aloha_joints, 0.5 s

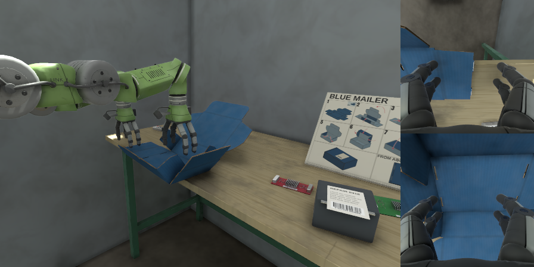R joints -17 30 47 22 42 -122 -31, 626 -37 886, 1 0 -100, 0 100 0, 110, tips 18 -63 147, 18 63 147, -18 63 147, -18 -62 147. L joints 9 3 56 45 45 -126 -54, 569 275 838, 5 0 -100, -1 100 0, 110, tips 18 64 146, 18 -63 147, -18 -63 147, -18 63 146. Torso joints 687. Base. Camera 169 -699 1165, 62 74 -28, 77 -64 1
[0.160, 0.057, 0.981, 0.782, 0.787, -2.200, -0.946, 0.88, 0.018, 0.064, 0.146, 0.018, -0.063, 0.147, -0.018, -0.063, 0.147, -0.018, 0.063, 0.146, -0.288, 0.521, 0.828, 0.388, 0.731, -2.136, -0.549, 0.87, 0.018, -0.063, 0.147, 0.018, 0.063, 0.147, -0.018, 0.063, 0.147, -0.018, -0.062, 0.147, 0.687, 0.000, 0.000, 0.000]

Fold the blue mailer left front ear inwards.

[0.175, -0.486, 1.164, 1.259, 0.739, -2.184, -0.977, 0.88, 0.018, 0.064, 0.146, 0.018, -0.063, 0.147, -0.018, -0.063, 0.147, -0.018, 0.063, 0.146, -0.286, 0.579, 0.642, 0.365, 0.595, -1.889, -0.680, 0.87, 0.019, -0.062, 0.147, 0.018, 0.063, 0.147, -0.018, 0.063, 0.147, -0.018, -0.063, 0.147, 0.682, 0.000, 0.000, 0.000]
